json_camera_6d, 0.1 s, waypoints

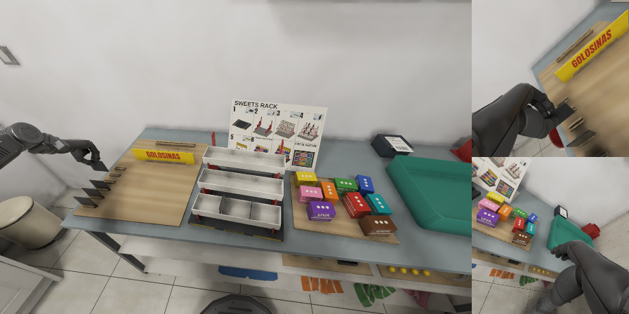R 491 209 245, 0 73 68, 38 -63 67, 96, tips 15 -12 123, 21 106 124, 4 106 125, -13 107 122, -28 104 102. L -567 23 682, 0 73 68, -20 67 -72, 0, tips 17 -41 123, 21 -55 123, 4 -53 121, -10 -40 66, -22 -39 60. Base. Camera 612, 0 -73 -68
{"right": {"position": [0.491, 0.209, 0.245], "rotation": [-0.924, -0.258, 0.281, 0.382, -0.632, 0.674], "gripper": 0.096, "thumb": [0.015, -0.012, 0.123], "index": [0.021, 0.106, 0.124], "middle": [0.004, 0.106, 0.125], "ring": [-0.013, 0.107, 0.122], "little": [-0.028, 0.104, 0.102]}, "left": {"position": [-0.567, 0.023, 0.682], "rotation": [0.981, 0.131, -0.145, -0.196, 0.666, -0.719], "gripper": 0.000, "thumb": [0.017, -0.041, 0.123], "index": [0.021, -0.055, 0.123], "middle": [0.004, -0.053, 0.121], "ring": [-0.010, -0.040, 0.066], "little": [-0.022, -0.039, 0.060]}, "base": [0.000, 0.000, 0.000]}

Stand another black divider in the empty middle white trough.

{"right": {"position": [0.492, 0.209, 0.245], "rotation": [-0.927, -0.247, 0.282, 0.375, -0.641, 0.670], "gripper": 0.096, "thumb": [0.015, -0.012, 0.123], "index": [0.021, 0.106, 0.124], "middle": [0.004, 0.106, 0.125], "ring": [-0.013, 0.107, 0.122], "little": [-0.028, 0.104, 0.102]}, "left": {"position": [-0.543, 0.007, 0.660], "rotation": [0.982, 0.127, -0.142, -0.190, 0.668, -0.719], "gripper": 0.000, "thumb": [0.018, -0.055, 0.117], "index": [0.021, -0.047, 0.120], "middle": [0.004, -0.047, 0.118], "ring": [-0.010, -0.040, 0.067], "little": [-0.021, -0.039, 0.060]}, "base": [0.000, 0.000, 0.000]}
